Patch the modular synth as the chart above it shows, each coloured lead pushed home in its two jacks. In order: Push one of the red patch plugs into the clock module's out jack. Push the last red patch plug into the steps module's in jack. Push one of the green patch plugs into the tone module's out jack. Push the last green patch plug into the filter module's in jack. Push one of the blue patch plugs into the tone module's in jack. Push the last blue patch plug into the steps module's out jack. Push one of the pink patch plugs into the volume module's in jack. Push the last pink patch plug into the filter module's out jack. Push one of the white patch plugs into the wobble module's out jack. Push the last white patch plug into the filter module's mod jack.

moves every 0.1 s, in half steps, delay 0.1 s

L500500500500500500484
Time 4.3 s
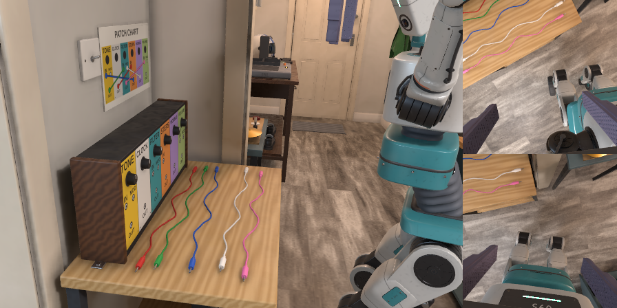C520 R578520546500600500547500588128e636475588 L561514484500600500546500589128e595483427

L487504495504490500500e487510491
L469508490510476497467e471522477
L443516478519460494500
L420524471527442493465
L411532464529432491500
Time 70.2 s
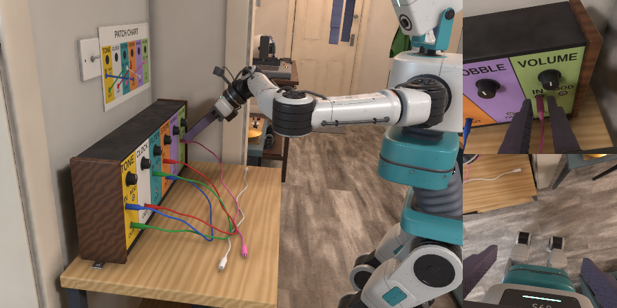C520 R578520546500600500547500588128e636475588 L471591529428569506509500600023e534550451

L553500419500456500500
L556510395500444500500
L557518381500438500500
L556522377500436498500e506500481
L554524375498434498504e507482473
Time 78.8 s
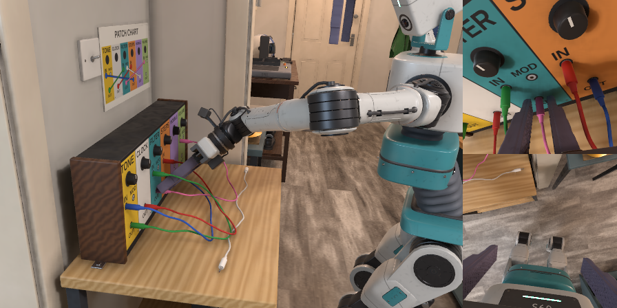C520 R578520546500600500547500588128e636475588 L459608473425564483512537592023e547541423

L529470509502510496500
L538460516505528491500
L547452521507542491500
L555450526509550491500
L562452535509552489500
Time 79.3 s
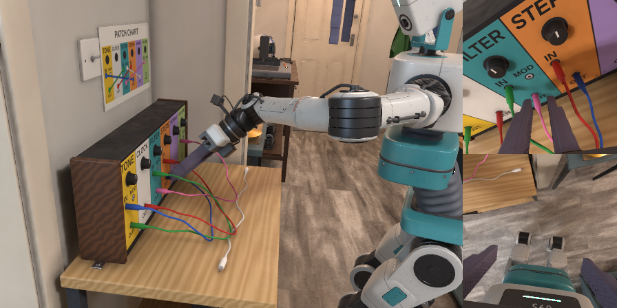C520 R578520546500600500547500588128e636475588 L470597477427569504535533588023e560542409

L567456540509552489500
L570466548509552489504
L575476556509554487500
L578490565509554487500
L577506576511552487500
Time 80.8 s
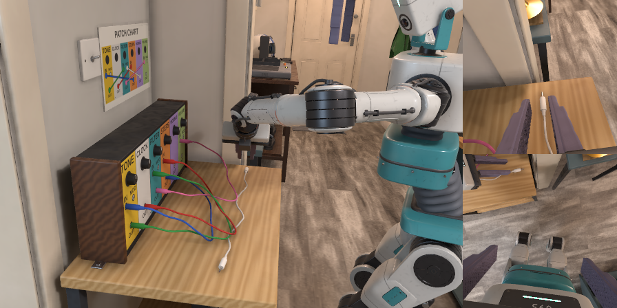C520 R578520546500600500547500588128e636475588 L515609540508570571599500489027e543541428

hold
hold
hold
hold
L500520504
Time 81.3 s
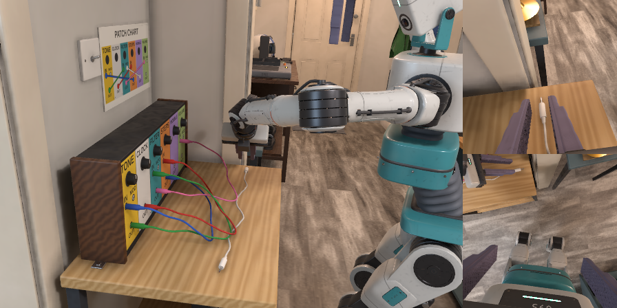C520 R578520546500600500547500588128e636475588 L515609541509570571599500488027e543541429

L501540510500502500500
L501550512
L501548512
L501536508
L500522504
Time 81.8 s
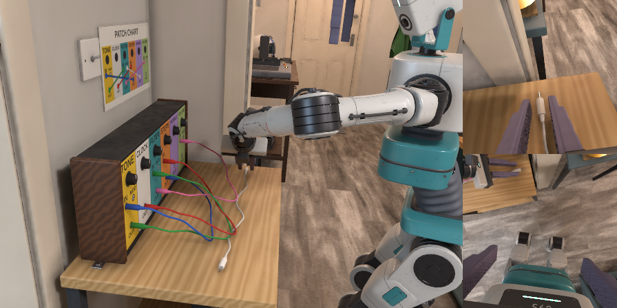C520 R578520546500600500547500588128e636475588 L515621543510570571599500487027e541547433

L500510502
hold
hold
L500504500500500500473
hold
hold
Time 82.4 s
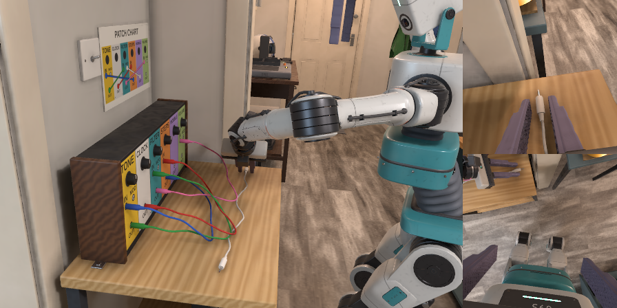C520 R578520546500600500547500588128e636475588 L516622544509569571599500487014e541547433

hold
hold
hold
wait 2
Re500502500 L496478498500492500500e503478494
L489450493500480500500e512460481
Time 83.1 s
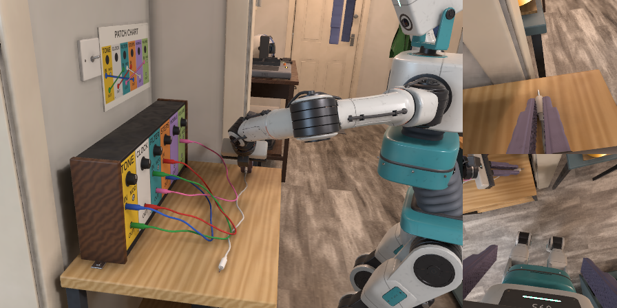C520 R578520546500600500547500588128e636475588 L516622544510569571599500487010e541547433

L474430483498464500500e522446467
L460424470500450500500e528438466
L454424465502446500500
L449428464500446498500e529460470
L443434460500444498500e522488477
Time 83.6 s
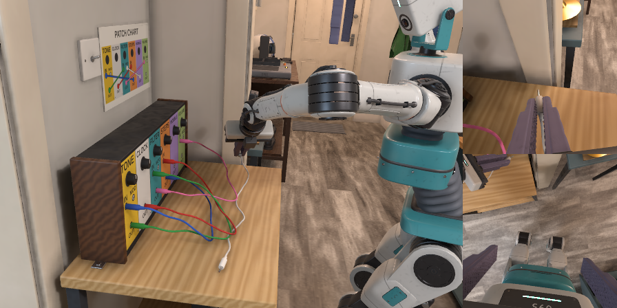C520 R578520546500600500547500588128e636475588 L506602537479569569596500528010e549531423

L434436455500440498500e515512476
L426440448500438500500
L421452443500438500500
L419476447500438500500
L417508447500438500500
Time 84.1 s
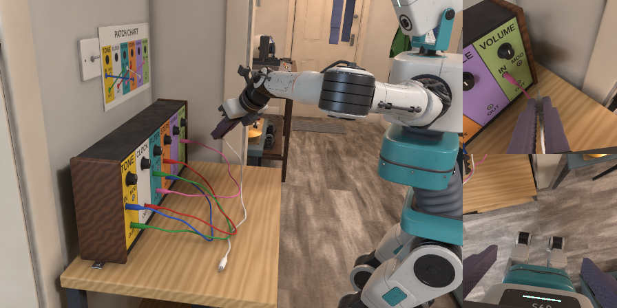C520 R578520546500600500547500588128e636475588 L487586523446570547565500576010e550531422

L429542458500440502500
L448568472500442502500e459500563
L468570484500452500500e461502565
L483558492500464500500
L494538497500478500500
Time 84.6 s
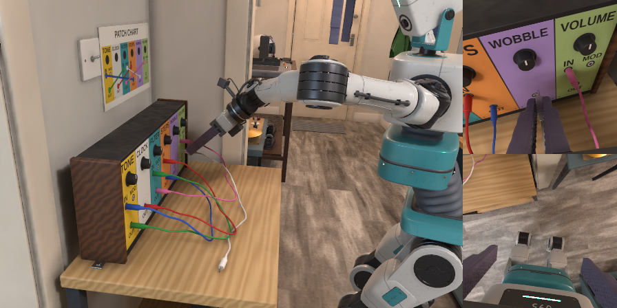C520 R578520546500600500547500588128e636475588 L471600514429569514520500598010e540532437

L500516500500490500500
hold
hold
L498514500
L496526500
